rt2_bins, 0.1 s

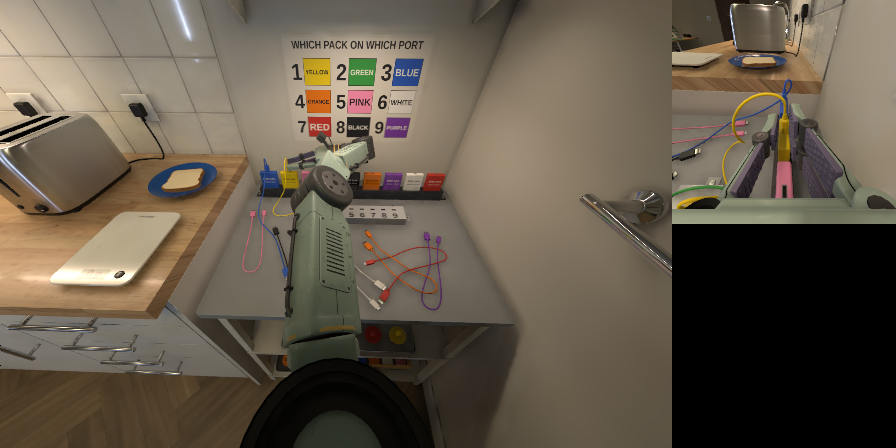R 929 156 132, 3 96 -26, 100 -2 3, 13. Base. Head 1 45. Camera 238 1 529, 71 1 -70, 1 -100 0

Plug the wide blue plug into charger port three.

0 128 125 133 128 128 128 227 128 128 128 128 128
